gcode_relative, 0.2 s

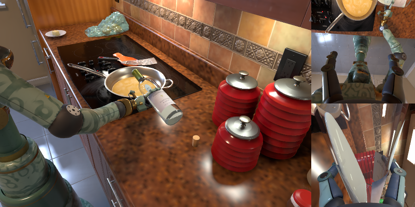R 552 -167 94, 100 0 0, 0 -17 98, 65, tips 0 -38 96, 0 38 97. L 358 -12 467, 0 0 -100, 0 -100 0, 83, tips 0 50 96, 0 -49 97. Camera 176 -777 586, 42 69 -59, 86 -51 1

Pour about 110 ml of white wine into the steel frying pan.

T1 G91 G1 X0.0 Y0.0 Z0.0 A0.0 B0.0 C0.0 S50.2
